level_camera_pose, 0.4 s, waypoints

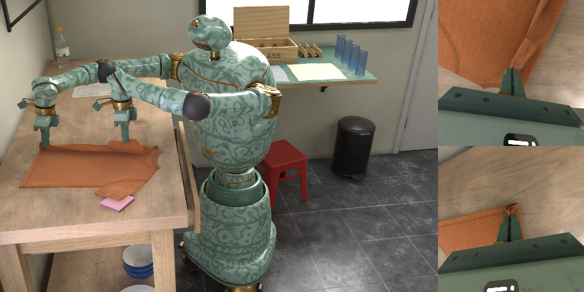R -618 819 1461, -15 99 -1, -4 0 100, 3. L -317 777 1422, 0 100 -1, -4 1 100, 3. Base. Camera 1737, 1 49 87, 100 -1 0
R346705615485599499496500600003 L421694606500600499496501600003 B500500500

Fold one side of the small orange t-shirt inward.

R346706614483599499496500600002 L421701600500600499496501600000
